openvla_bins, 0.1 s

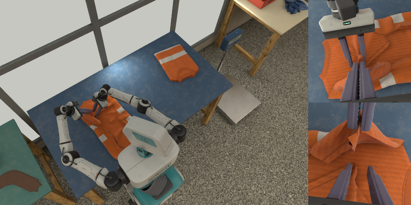R -451 76 1834, -42 65 64, -61 -72 33, 36. L -477 63 1716, 41 5 91, 61 73 -31, 3. Base. Camera 1684, 3 -49 -87

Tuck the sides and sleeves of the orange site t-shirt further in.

129 126 125 128 128 128 71 128 128 128 128 128 128 0 128 128 128
